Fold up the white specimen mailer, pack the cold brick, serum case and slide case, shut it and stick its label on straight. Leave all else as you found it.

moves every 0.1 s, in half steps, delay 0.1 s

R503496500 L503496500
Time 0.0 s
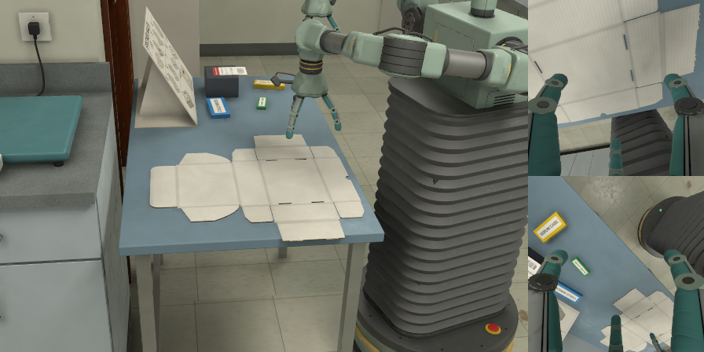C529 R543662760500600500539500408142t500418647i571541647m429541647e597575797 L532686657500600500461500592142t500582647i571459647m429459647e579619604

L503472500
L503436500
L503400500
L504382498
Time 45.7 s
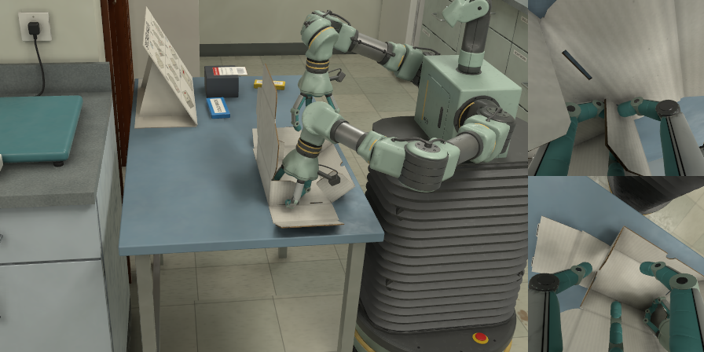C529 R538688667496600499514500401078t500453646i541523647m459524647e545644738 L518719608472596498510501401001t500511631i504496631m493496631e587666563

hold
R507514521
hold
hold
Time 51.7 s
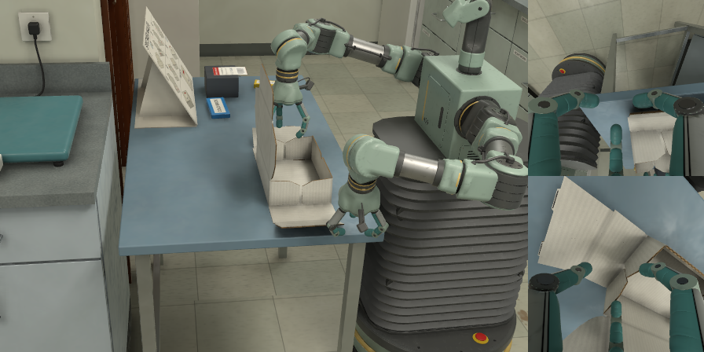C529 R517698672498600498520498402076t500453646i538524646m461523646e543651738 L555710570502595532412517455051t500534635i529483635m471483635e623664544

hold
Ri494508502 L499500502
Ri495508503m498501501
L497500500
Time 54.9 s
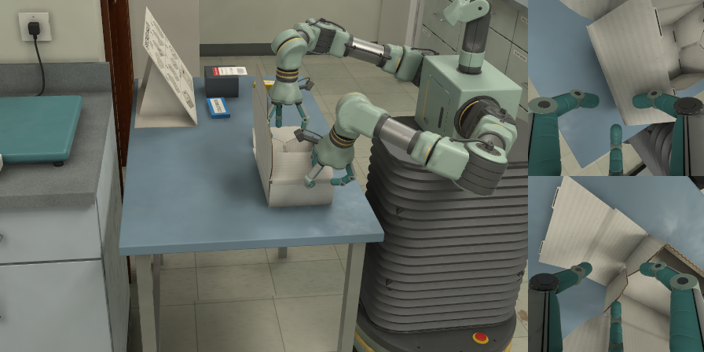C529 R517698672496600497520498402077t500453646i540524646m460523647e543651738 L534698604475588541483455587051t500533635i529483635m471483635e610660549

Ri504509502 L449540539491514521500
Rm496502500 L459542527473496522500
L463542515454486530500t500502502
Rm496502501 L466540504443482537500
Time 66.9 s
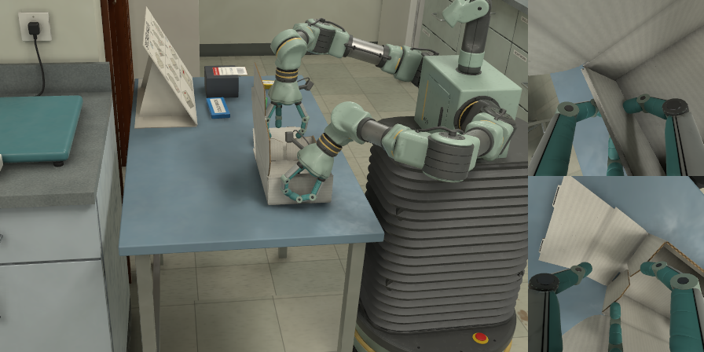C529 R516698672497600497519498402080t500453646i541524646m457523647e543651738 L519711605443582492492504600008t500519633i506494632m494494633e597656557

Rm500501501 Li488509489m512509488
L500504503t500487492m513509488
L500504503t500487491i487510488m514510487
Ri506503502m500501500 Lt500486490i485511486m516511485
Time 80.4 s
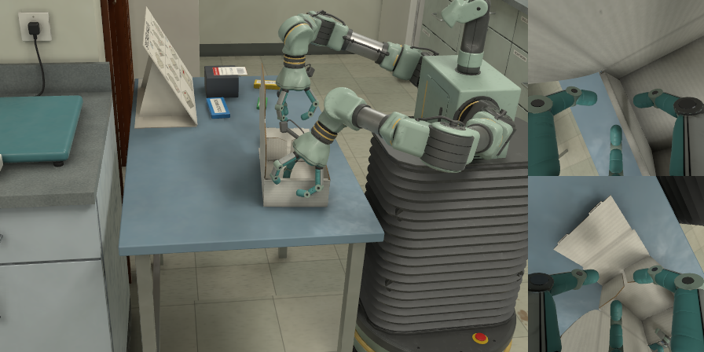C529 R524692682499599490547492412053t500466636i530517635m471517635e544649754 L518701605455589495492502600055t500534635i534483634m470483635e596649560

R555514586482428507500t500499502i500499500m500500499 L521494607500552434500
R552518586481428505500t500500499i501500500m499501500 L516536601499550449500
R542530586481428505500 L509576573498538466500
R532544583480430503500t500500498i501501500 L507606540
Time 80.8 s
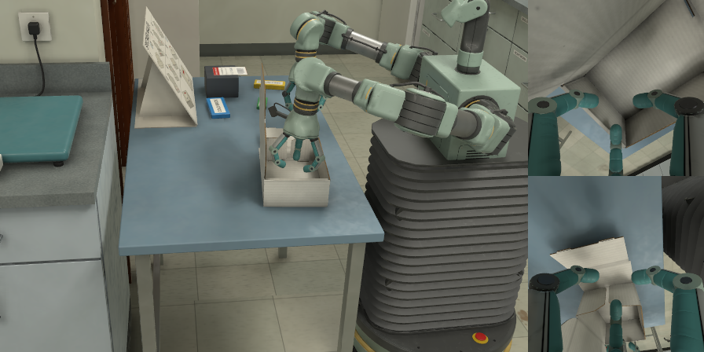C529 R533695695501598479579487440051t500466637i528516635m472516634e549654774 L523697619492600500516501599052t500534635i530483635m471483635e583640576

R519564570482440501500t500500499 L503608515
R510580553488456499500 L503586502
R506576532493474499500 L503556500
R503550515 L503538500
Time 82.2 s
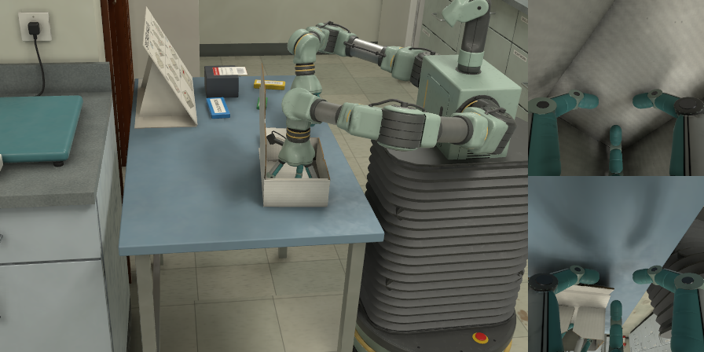C529 R537710709510595470596483477052t500466635i529517635m471517635e556668791 L524718625499600500525500597052t500534634i529482634m470483634e576651578

R530498490500510500500 Lt500501503m500501503
R529500492
R519500495 Li501502502
hold
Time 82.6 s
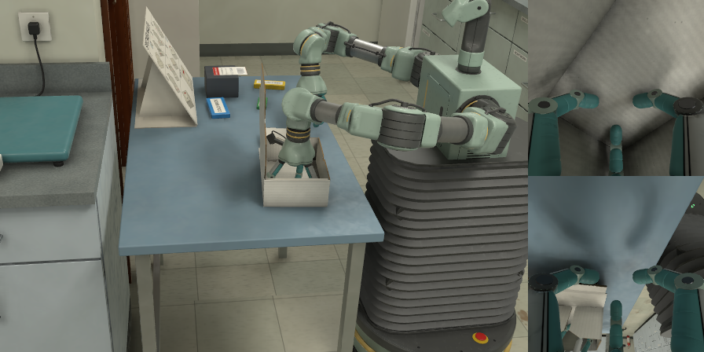C529 R541710708508595469595483473052t500466635i529517635m471517635e556669792 L524718625499600500525500597052t500534635i529483635m470483634e576651578

Li501502502
hold
Lm500500503
hold
R500498497
hold
R501498496
Lt500501501m500500502
Li502502501
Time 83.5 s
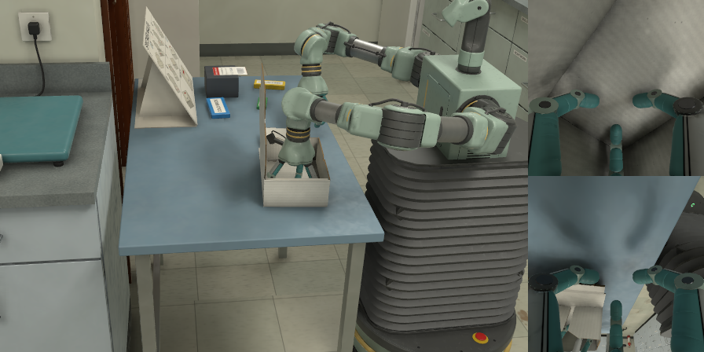C529 R542710708508595469595483473052t500466635i529517635m471517635e556669791 L524718625499600500525500597051t500534635i529483635m471483635e576651578

hold
Lt500501501
hold
R501510498
R502534497
R503546487500502500500 Li502501501
R504536472 Lm500499502
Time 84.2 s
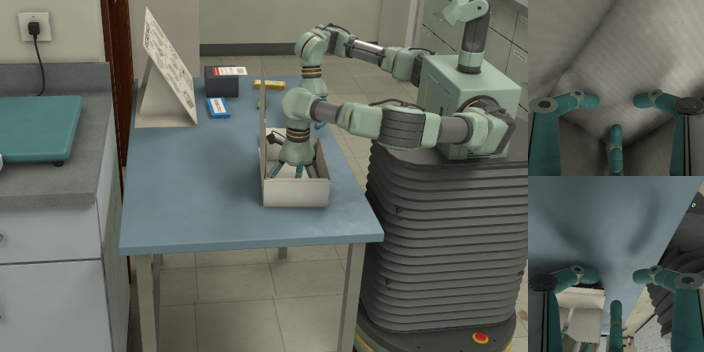C529 R542714707508595469595483473052t500466635i529517635m471517635e556671791 L524718625499600500525500597051t500534635i529483635m471483635e576651578

R503516457 Lt500500501
R504504450
R504490452500494503500 Lt500500501i502501502
R504472462501484508500 Lm499499503
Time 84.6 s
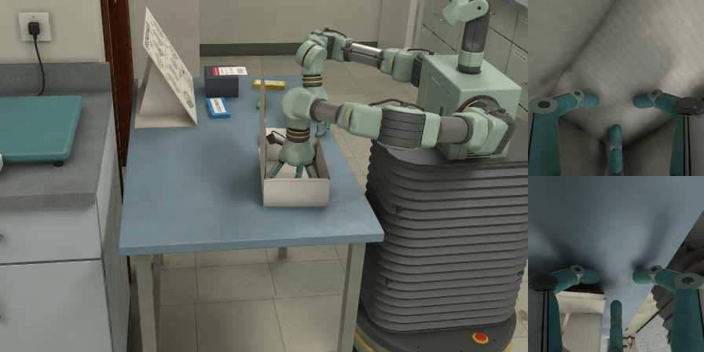C529 R542717700508595469595483473052t500466635i529517635m471517635e552672786 L524718625500600500525500597052t500534634i529483635m471483634e576651578

R505452471502470517500
R507438478503458525500 Lt500500501
R508430476504446531500 Lt500499500
R508426471504438534500
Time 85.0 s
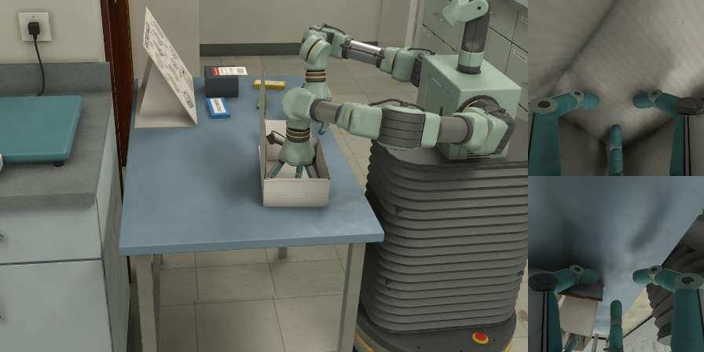C529 R543710697504596471599493488052t500466635i529517635m471517635e550667782 L524718625500600500525500597052t500534634i529483635m470483634e576651578

R504430462506430532500
R499436456507422533500 Li503501502
R494446450506414535500
R487456445503408538500
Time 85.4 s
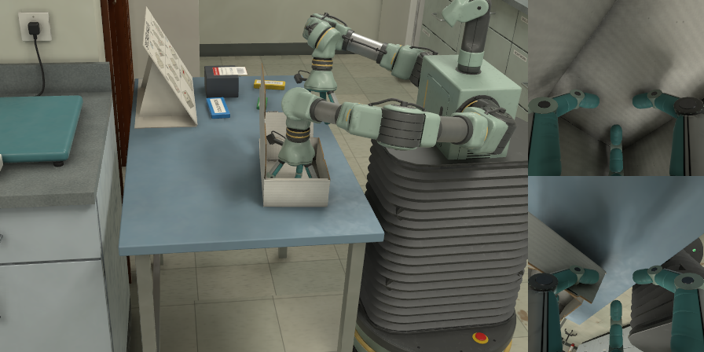C529 R543698690496597475593513534052t500466635i529517635m471517635e549654773 L524718625499600499525501597051t500533634i529483634m470483634e576651578

R477470442499400540500 Lm499498503
R465486440496394545500
R455500440491390548500 Li503500503
R448510440486392550500 Lm499498504
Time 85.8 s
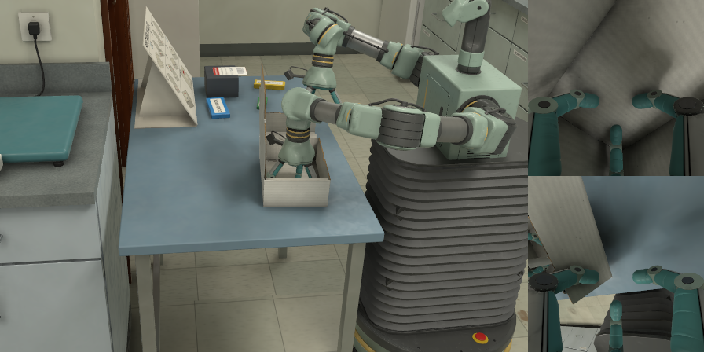C529 R538694682489595471561529573052t500466635i529517635m471517635e548650768 L524718625499600499525501597051t500533634i529483634m470483634e576651578

R444520439486400550500 Lt500501500
R441530439485414549500
R444536439488436541500 Lm499497504
R453540443492464527500 Lt500500499
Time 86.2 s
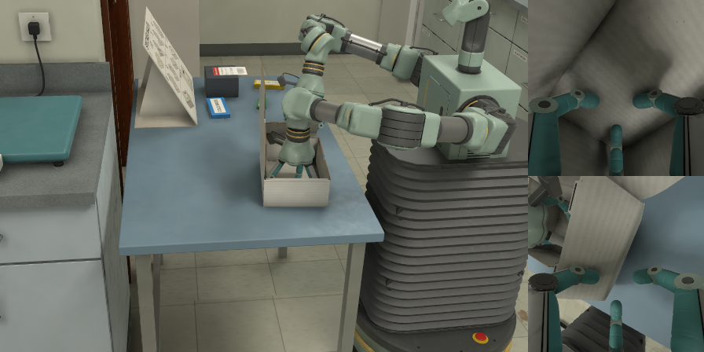C529 R528698670483588455499546589052t500467635i529517635m471517635e545657766 L524718625499600499525501597051t500534634i529484635m470484634e576651578

R461538452506488522500 Li504500503
R466540466524506528500 Lt500500501
R469540478539514541500t500497502 Li504500503
R469536488546520551500m500499500
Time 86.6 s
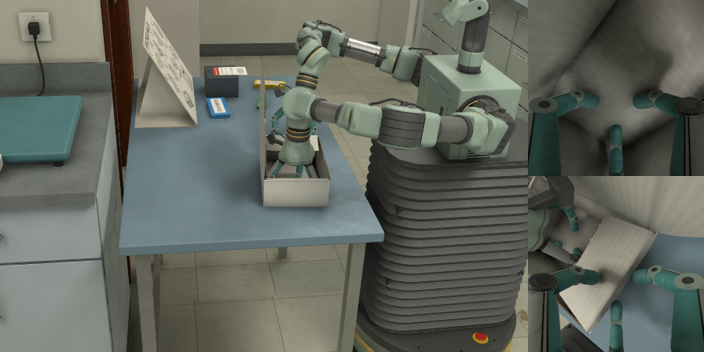C529 R522703665475587459490540591052t500466634i529517635m471519635e543658760 L524718625499600499525501597051t500534634i529483635m470483634e576651578

R469534494548520555500t500499501m500497500
R471530498546520555500t500500501 Lm499497504
R476522502538518549500m500496500 Li504499503
R480512503528514542500t500502500 Lt500501501
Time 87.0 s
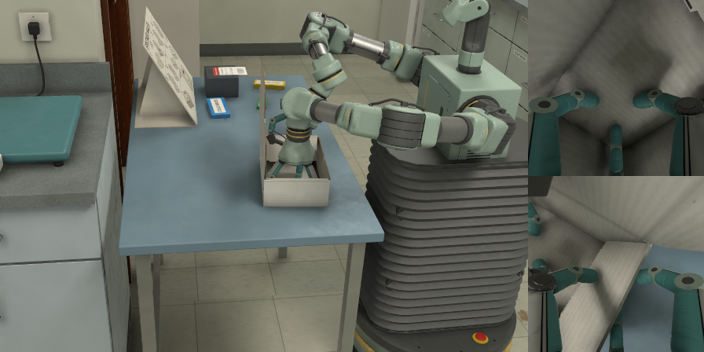C529 R516709664444582488492509599054t500464636i529517635m470517635e544645739 L524718625499600499525501597051t500534634i529483635m471483635e576651578

R486506505518508529500 Lm499496504
R490502503509504517500
R496500502t500502499
Rm501500500 Lt500501502m498496504
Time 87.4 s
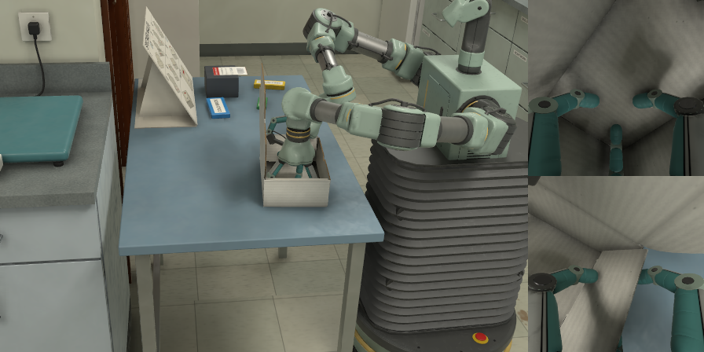C529 R514710665433574496495500600053t500465636i529517635m470516635e545642733 L524718625499600499525501597051t500534634i529483635m471483635e576651578

Rt500503499m500501500
hold
Rt500502500i497497498m504499498 Lm498496504
R499502502t500501500i490494498m510495498
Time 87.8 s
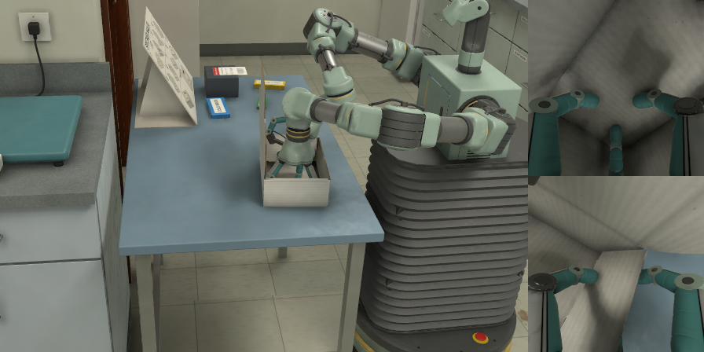C529 R514710665433574497495500600052t500465635i529517635m471516635e546642732 L524718625499600500525501597051t500533635i529483635m471483635e576651578

R496504502i490494498m510495498
Rm499501500 Lt500502501
Ri489493499m494503500
R499500502i489493499 Lt500503501
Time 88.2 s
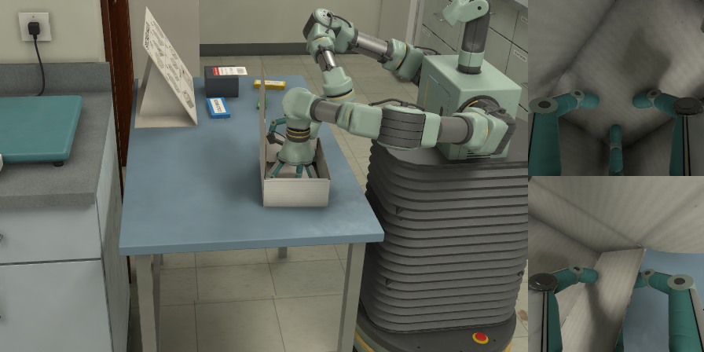C529 R513710665433574497495500600043t500464636i519513634m475515634e545643733 L524718625499600500525501597051t500533635i529483635m471483635e576651578

R500500503503498500500i490492499
R500498503t500509495i496495494m511493495 Lm498495503
R502498501504496501500t500516492i491492489m519489490
R502498501504496501500t500518491i486489484m522487486 Li505498502
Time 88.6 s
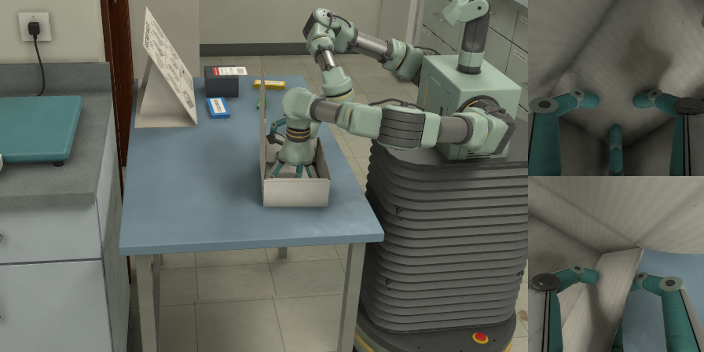C529 R513710666433574497495499600028t500471632i512510631m482511629e545642733 L524718625499600499525501597051t500534635i529483635m471483635e576651578

R502498501506494499500i488490488m514492491
R503496500506492499500t500511495i487489491m510492495
R501496498507492501500t500512495i491490495m507493499
R501496498507492501500t500513494i490489494m508492498
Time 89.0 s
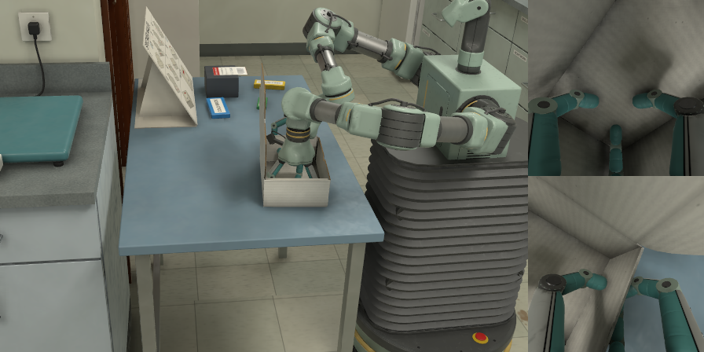C529 R513710667433575497492496600012t500478631i505507627m491507626e546642733 L524718625499600499525501597051t500533634i529483635m471483635e576651578

R501498498507492501500t500515492i488488492m510491495 Lm498496504
Rt500516491i487488490m511491493 Li505499503
Rt500516490i487487489m514491490 Lt500503501m497496504
Rt500517489i485487487
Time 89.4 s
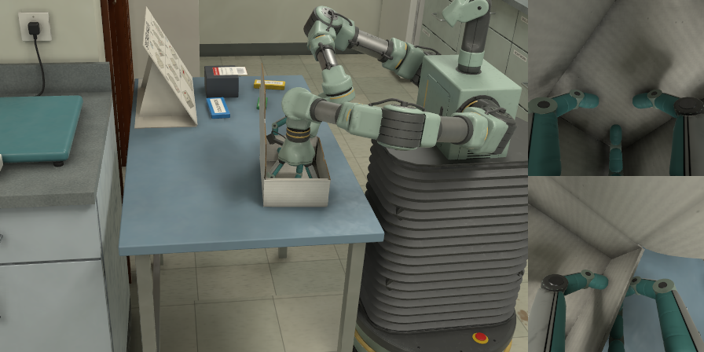C529 R513710667433574497488493599009t500480633i504506630m492506629e546641733 L524718625499600499525501597052t500534634i529483635m471483635e576651578

Rm514490489
Lt500502501
Rt500516489i486488487m514491489 Li505499503
Rt500515490i487488488m513491490
Rm512492490
R500500497t500514490i488489489m512492491 Lt500501500
R499498494m511492491
R499496494t500513491i489489490
R499494494
Rm511493492
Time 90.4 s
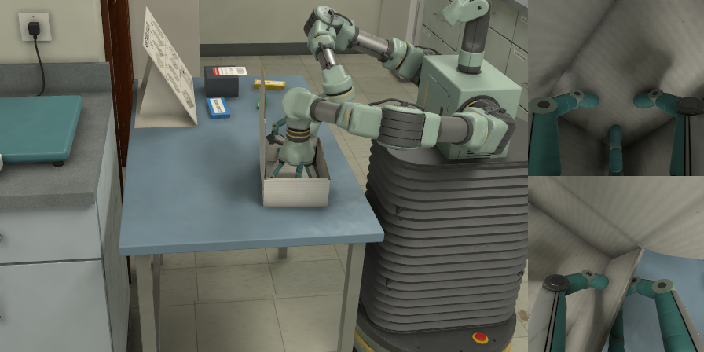C529 R513710667433575497488493599009t500480633i503506631m492506630e546641733 L524718625499600499525501597052t500535634i529483635m471483634e576651578

R501494496
R501494496 Lt500499500
Ri490490490m510493492
Lm496496504
Rt500512491i491490491
R501496496
R501504496 Lm496495505
R501512496
R501520496 Lt500500501i505500504
R501526496500500500500
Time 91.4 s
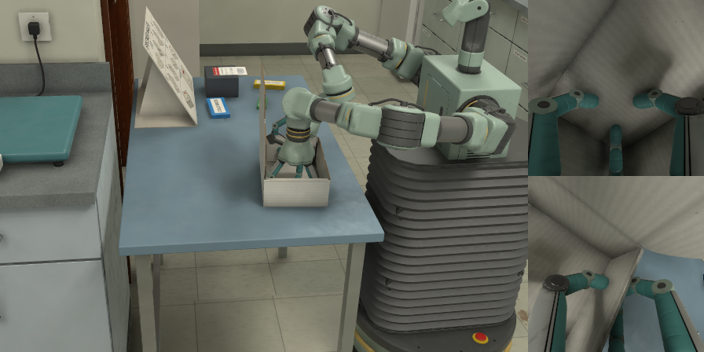C529 R513710667433574497488493599009t500481633i503507631m492506630e546641733 L524718625499600499525501597052t500534634i530483635m471483635e576651578

R501532496t500512492i490489490
R501534496i488489489m511492491 Li505500503
R502534497i488488488m512491490
R502536497t500509495i487487488m513491490
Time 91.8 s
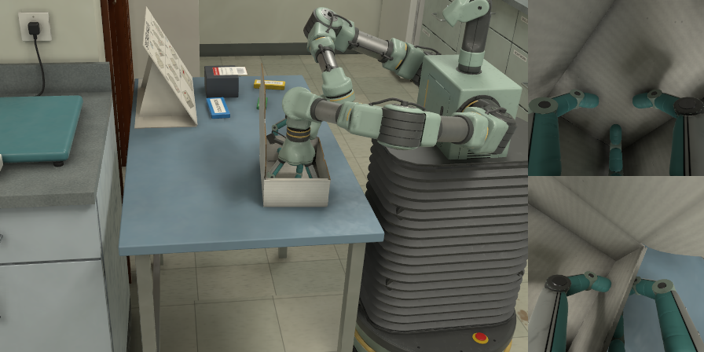C529 R513711667433575498489494599006t500485630i504507631m492507630e545642733 L524718625499600499525501597051t500533635i529483635m471483635e576651578

Lt500501501
Rt500508496 Lm495496504
Ri487487488m512490490
Rt500507497i487487488m511490490
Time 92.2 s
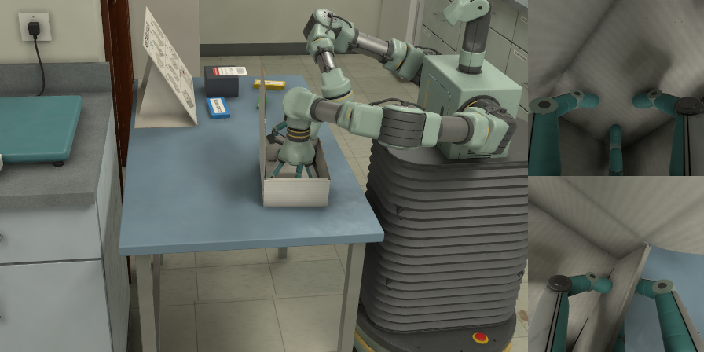C529 R514713666435576498490494599006t500486629i504508632m493508631e545643732 L524718625499600499525501597051t500533635i529483635m471483635e576651579

Ri488487489 Li505501502
Rt500506497m510491491
R500528497t500504498i491489491m508492493
R500534497498496506500t500503499i492490493m506493494 Lt500502501
R500540497498498506500t500502500i493490495m505494496 Lm494496504
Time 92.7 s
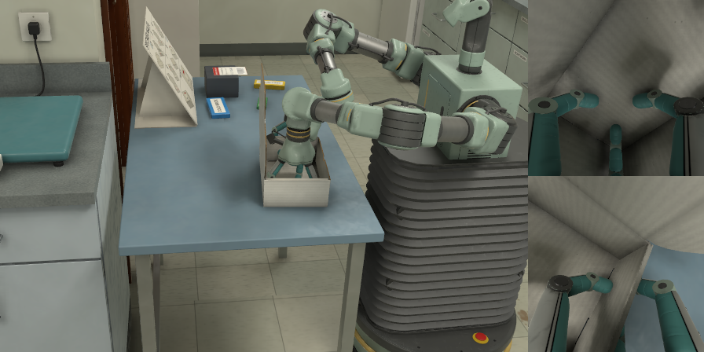C529 R514713666435576499490494599006t500487629i504508632m493508631e545643732 L524718625499600499525501597051t500534635i530483635m471483635e576651579

R498542499t500501500i494491495m504494496
R498542499504494508500
R497540500513486510500i495491495m503494496
R497540500520482510500t500500501i495491496m503494497
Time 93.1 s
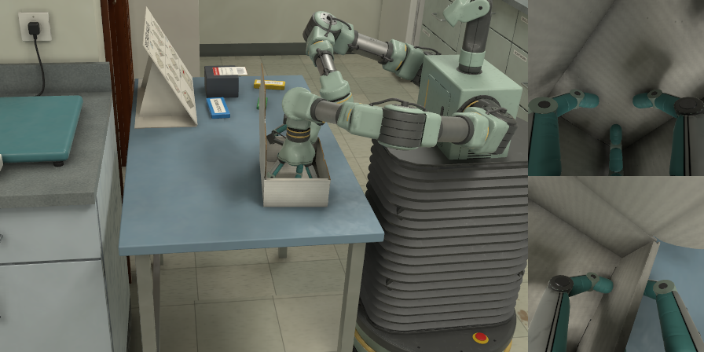C529 R514715666437577501491492599007t500487630i505509632m493509632e545644731 L524718625499600499525501597052t500534635i530483635m471483635e576651579

R497538500521478512500m502494497
R497538500519480512500
Rt500499500i496490496
Ri496490496 Li505501502
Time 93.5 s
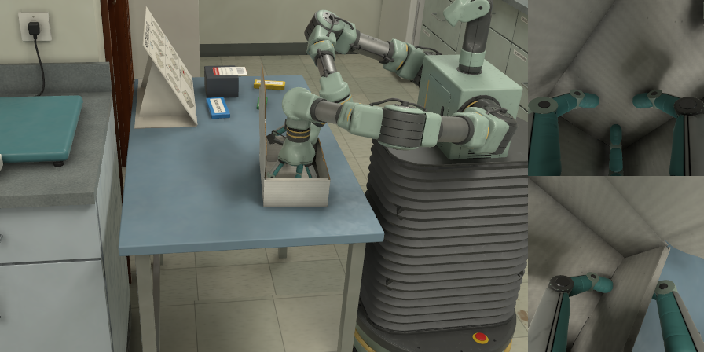C529 R514716666438578504483482597008t500487631i504510633m492509632e546643728 L524718625499600499525501597052t500534635i530483635m471483635e576651579

R496534502502492514500i497490497m502495498
Rt500502502i504499500m498498501
Ri505498499 Lm493496504
Ri506497499m498497500 Lt500502502
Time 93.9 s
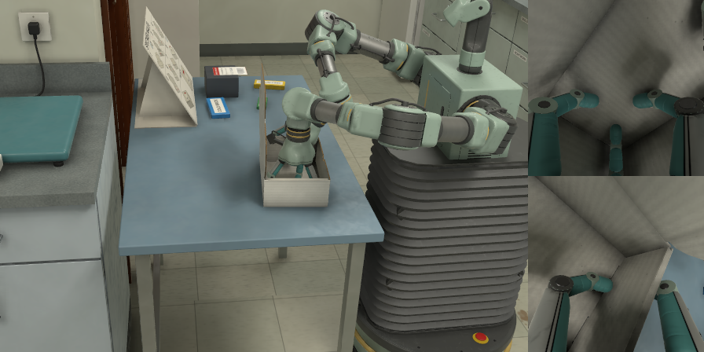C529 R514716666438579504482481597010t500487632i505512633m491509633e546642727 L524718625499600499525501597052t500534635i530483635m471483635e576651579

Ri506495500
Ri506494500m498495500 Lm493495504
R497500500500500500500i506493500 L498500499500500500500
Rt500501500i506492500m498494499
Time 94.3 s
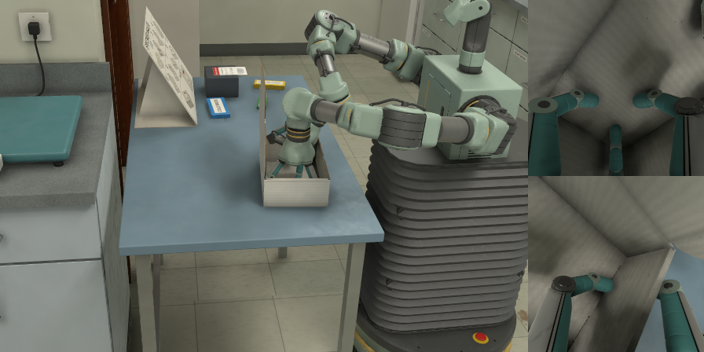C529 R515716666439579504482481596011t500488633i507513632m490509633e546643728 L524718625499600500525500597052t500534635i530483635m471483635e576651579

Ri505491500m499494499
Ri504490500 Li503499501
Rt500503499i505489500m500495499 Lt500501500i502499500m496496502
R504494501491500511500t500496498i511493499m494499498 L507506501i501499500m496497502
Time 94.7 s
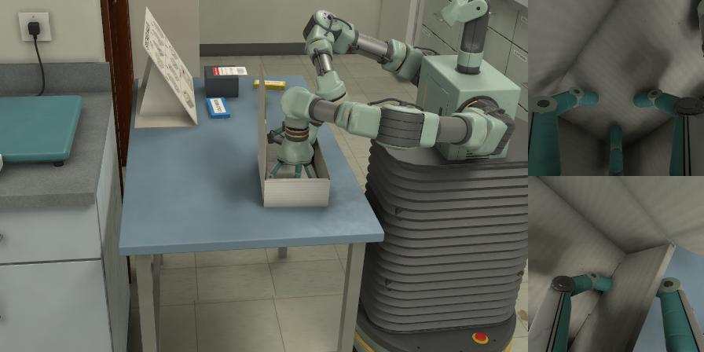C529 R514716666441581505483481597011t500486634i510509633m488506634e546642728 L523718625500600499525501597056t500535636i533484636m468482636e576650579

R503482502473510519500t500486498i521497499m485505498 L510518500i499499499m497497501
R505458504458518521500t500478500i530503502m476511502 L513526500503502500500m498497501
R510422503467518497500t500479508i538508511m473516513 Lt500500501i497500500m501500501
R516392505481514465500t500478513i535510510m482514513 Lt500497500i493502499m506503500
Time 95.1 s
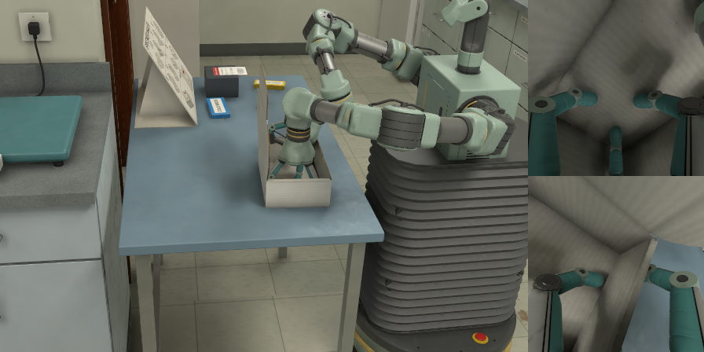C529 R515711666436577498492496600059t500465635i539511637m466515638e546641732 L524718625499600500525500597056t500534634i533483635m468481634e577651578

R527382511486514436500t500487511i511511509m492509509 L508524499i492503499m506504500
R541392522475520425500i494506504 Li494502499
R550410544457536434500i487503502 Li498501500m503503500
R545428563445552447500i490502501 L503520500498500499500t500501501i500500501m501502501
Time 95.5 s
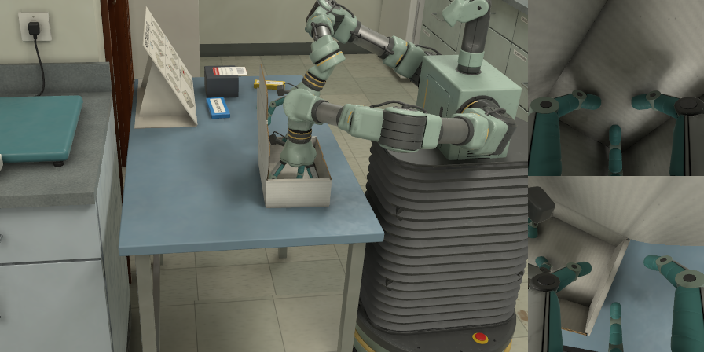C529 R521693669466594492504510599083t500452647i547522646m458524646e548636743 L525719624499600501525499597047t500532633i527485633m473483633e577651577

R529444573439564458500 Li501499501
R507456576439572461500 Lm499501502
R483468575443574459500 Lt500501502
R462474572449574455500 Li502499502
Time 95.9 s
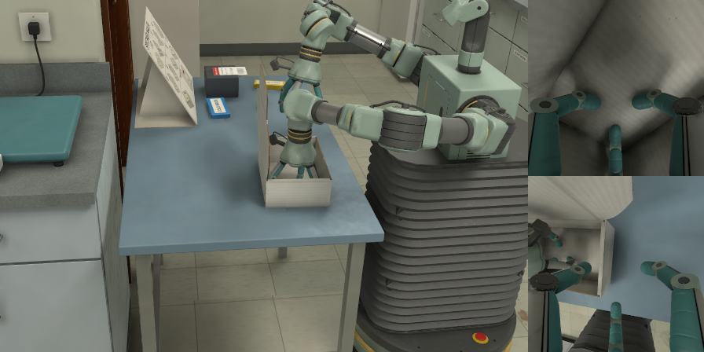C529 R525686678479594472539534585080t500452646i542524647m458524647e548642760 L525719625499600500525500597047t500532633i527485633m473483632e577651577

R449478572450574454500 Lm499500502
R438480564453572456500
R417488545461560462500
R409496523471544472500
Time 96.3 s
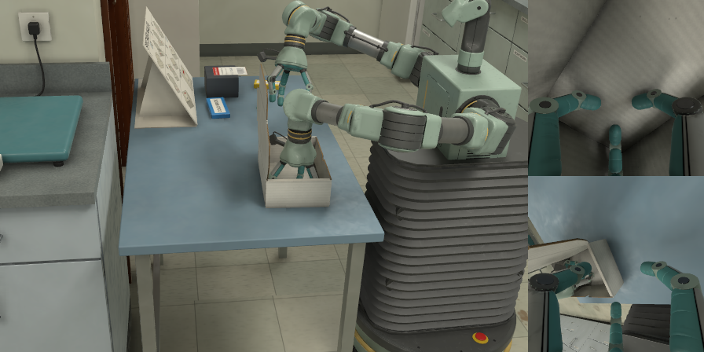C529 R517682689487587453577539550080t500452646i542524647m458524647e551653777 L525719625499600500525500597047t500532633i527484633m473483632e577651577

R430502506482526484500 Lm498501502
R463502499
hold
hold
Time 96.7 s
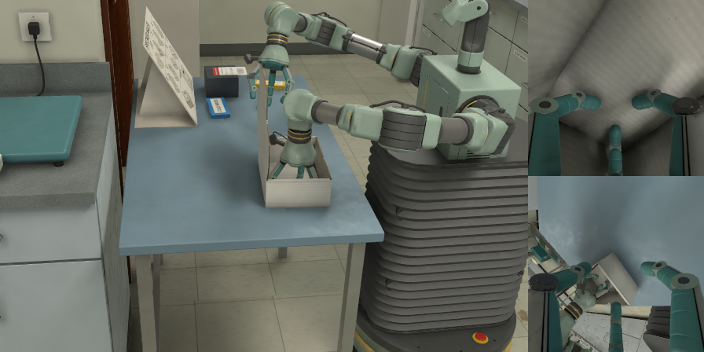C529 R506682691487583446588535533080t500452646i542524647m458524647e550658778 L525719625499600500526500597047t500532633i527484633m473483632e577651577

hold
R501506476502496501500
R501514453502494501500
R503522431502492501500
R507522429500492500500
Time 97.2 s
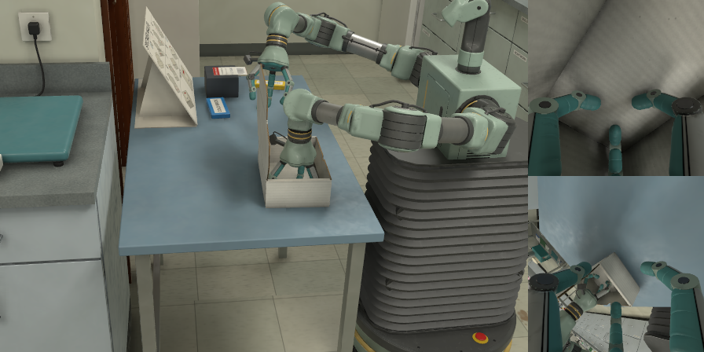C529 R506683687488583446587535535080t500452646i542524647m458524647e548658774 L525719625499600500526500597047t500532633i527484633m473483632e577651577

R528518454499496504500
R550514481499498507500
R568512497499502512500
R571512497499504514500
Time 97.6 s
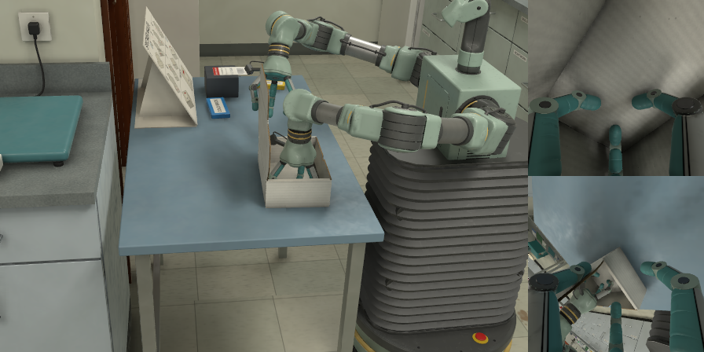C529 R510687680487583446585538537081t500451646i542524647m458524647e547660773 L525719625499600501526500597047t500532633i527484633m473483632e577651577

R568512484501504516500
R563508468504506518500
R555500449510506520500t500503500
R544492433517508523500t500504500
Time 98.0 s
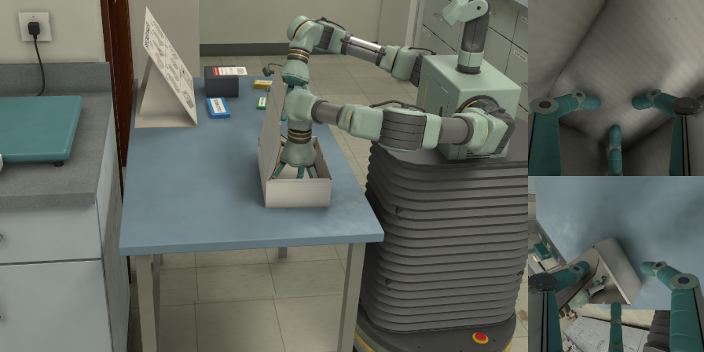C529 R520689678479582446583544535082t500450647i542524647m458524647e548660775 L525719625499600500526500597047t500532633i527484633m473483632e577651577

R528486418528510526500
R510482409536512528500t500503500
R485478408543512523500
R466476413544512519500
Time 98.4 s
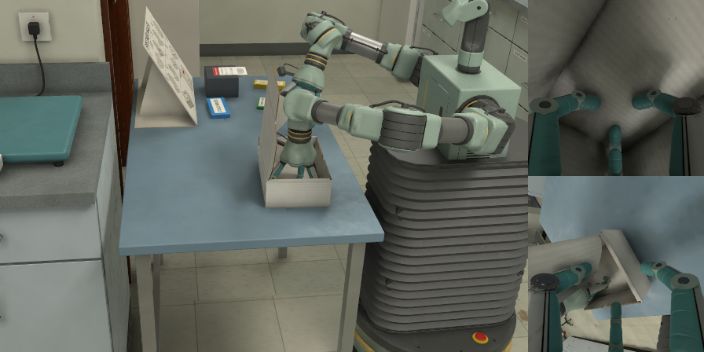C529 R524687667465584458579550536079t500454647i542524647m458524647e545650760 L525719625499600500526500597047t500532633i527484633m473483632e577651577

R451480429536510513500t500499500
R448484447525506507500t500498500
R448492465t500497500
R453496476t500496500
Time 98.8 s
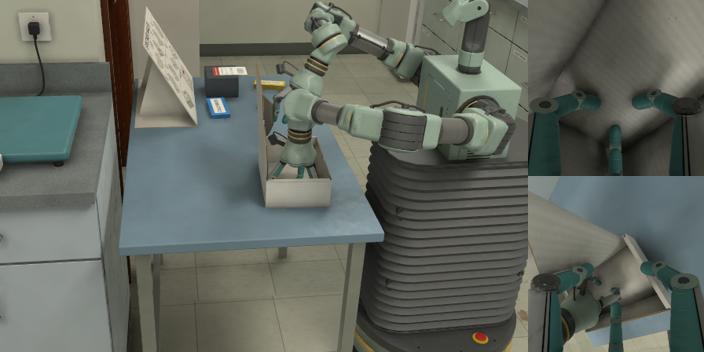C529 R517684655457588480577547542078t500456646i542524647m458524647e547638735 L525719625499600501526500597047t500532633i527484633m473483632e577651577

R467500487t500495500
hold
Rt500495500
hold
